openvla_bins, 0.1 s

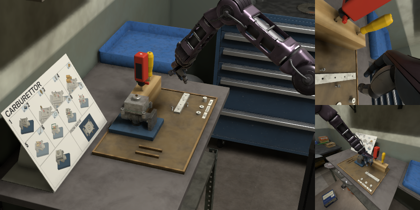R 96 -96 1988, 31 70 64, -48 -47 74, 8, tips 12 25 104, 13 54 105, 5 37 62, -8 34 56, -18 33 50. Base. Camera 2002, 1 -85 -53

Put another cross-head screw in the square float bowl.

131 138 137 127 129 128 22 128 128 128 128 128 128 128 128 128 128 128 128 128 128 128 128 128 128
